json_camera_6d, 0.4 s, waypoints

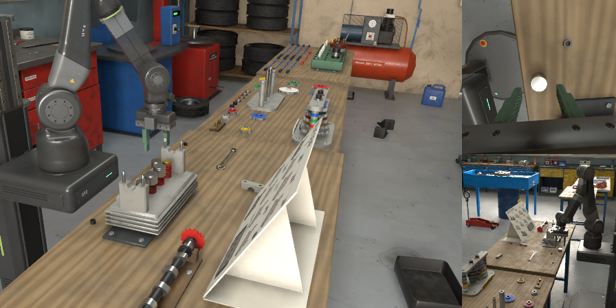R -231 -17 1310, -5 92 40, 96 16 -23, 52. Base. Camera 1400, 5 -92 -40
{"arm": {"position": [-0.231, -0.017, 1.310], "rotation": [0.276, -0.367, 0.888, 0.959, 0.158, -0.233], "gripper": 0.052}, "base": [0.000, 0.000, 0.000]}

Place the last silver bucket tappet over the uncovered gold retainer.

{"arm": {"position": [-0.234, 0.025, 1.328], "rotation": [0.280, -0.366, 0.887, 0.958, 0.160, -0.236], "gripper": 0.052}, "base": [0.000, 0.000, 0.000]}
